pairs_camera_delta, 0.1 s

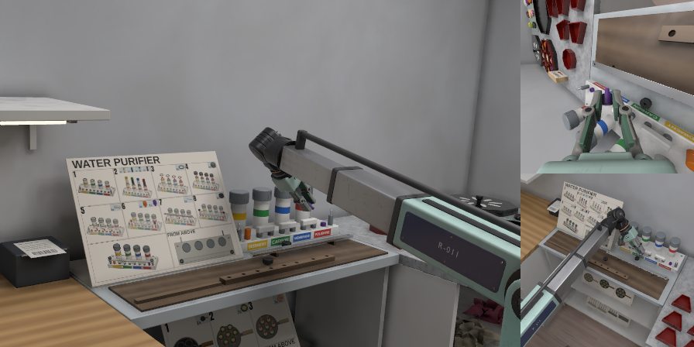R 131 81 1673, 50 68 54, -48 74 -48, 16. Base. Camera 495, 6 -98 -17

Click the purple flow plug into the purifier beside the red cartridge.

position x=+24 y=-6 z=+59 rotation rx=+17.3 ry=+18.5 rz=+22.4 grip=-16 | base forward=+0 left=+0 turn_left=+0.0
